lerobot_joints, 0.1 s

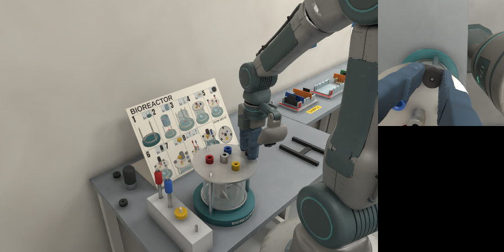R joints 20 -3 137 0 47 -88, 329 -108 185, 0 0 -100, -93 37 0, 26. Torso joints 149. Base. Camera -100 491 698, 67 -56 -49, -66 -75 -4
{"j1.pos": 19.6, "j2.pos": -3.1, "j3.pos": 136.6, "j4.pos": -0.3, "j5.pos": 46.5, "j6.pos": -87.7, "grip.pos": 29, "t1.pos": 149.4, "forward.pos": 0.0, "left.pos": 0.0, "turn_left.pos": 0.0}

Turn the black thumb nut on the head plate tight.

{"j1.pos": 18.7, "j2.pos": -3.2, "j3.pos": 136.7, "j4.pos": 0.3, "j5.pos": 46.1, "j6.pos": -59.2, "grip.pos": 0, "t1.pos": 149.5, "forward.pos": 0.1, "left.pos": 0.2, "turn_left.pos": 0.0}
